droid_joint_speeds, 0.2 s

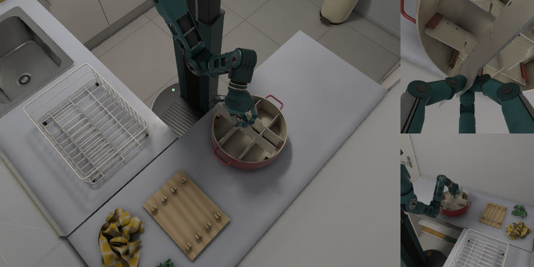R joints -82 28 113 -41 -109 -106, 210 472 186, 3 44 -90, -99 12 2, 0, tips 0 -9 152, 5 3 152, -5 3 151. Torso joints 714. Base. Camera 654 603 1115, -31 -24 -92, -59 81 -1

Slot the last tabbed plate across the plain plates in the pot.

[-0.02, -0.06, -0.08, -0.03, 0.08, 0.05, 0.76, 0.000, 0.000, 0.000, 0.000, 0.000, 0.000, 0.000, 0.000, 0.000, 0.000, 0.000, 0.000, 0.00]
